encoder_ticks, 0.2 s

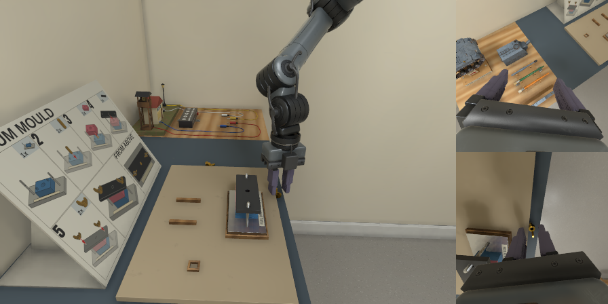R joints 33 60 -80 110 -56 -37 19, 273 -293 31, 0 0 -100, -96 -28 0, 27. L joints -38 43 38 127 -65 -12 -139, 358 389 248, 57 -35 -74, -64 -75 -14, 94. Torso joints 724. Base. Camera 396 308 432, 2 -89 -45, -100 -3 2
2424,2736,1134,3301,1413,1627,2262,27,1617,2536,2483,3489,1304,1906,470,94,724,0,0,2048

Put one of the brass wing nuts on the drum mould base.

2419,2733,1132,3293,1425,1625,2252,27,1617,2536,2483,3489,1304,1907,469,94,724,0,0,2048
